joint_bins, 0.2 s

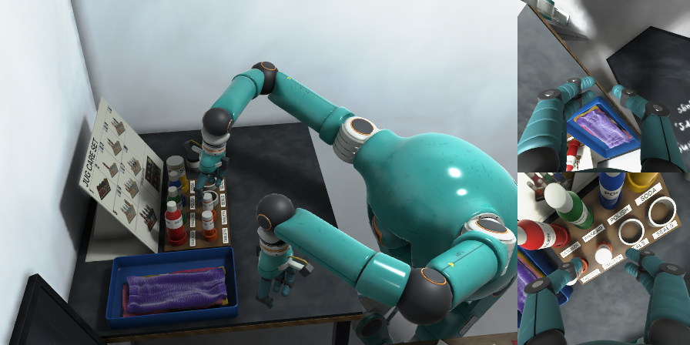R joints 131 98 -83 114 -83 96 7, 490 -365 125, 13 -16 -98, -80 -60 0, 62, tips 0 -40 146, 12 39 147, -12 39 146. L joints 139 55 -80 91 -69 96 96, 523 77 164, 1 0 -100, 88 48 0, 24, tips 0 21 145, 12 -20 146, -12 -21 146. Torso joints 306. Base. Camera 900 772 1110, -35 -71 -61, -89 46 -3

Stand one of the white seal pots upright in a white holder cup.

129 135 130 130 130 132 127 129 128 128 128 128 128 128 128 128 128 128 128 128 128 128 128 128 50 128 128 128 128 128 128 128 128 128 128 128 128 128
